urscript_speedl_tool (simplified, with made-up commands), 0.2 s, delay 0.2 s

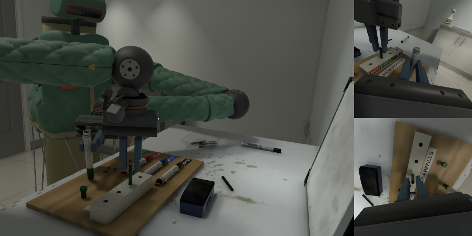R -89 233 552, 0 100 0, -100 0 -5, 16. L -199 214 613, 3 23 -97, -100 0 -3, 15. Base. Camera 320, 1 22 98, 100 -5 0

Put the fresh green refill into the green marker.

right: speedl(in_tool([0.000, -0.001, -0.002, 0.01, 0.01, -0.02]), a=5)
right: rq_move(224)
left: speedl(in_tool([0.000, 0.000, 0.000, 0.00, 0.00, 0.00]), a=5)
left: rq_move(254)
set_base([0.000, 0.000, 0.00])
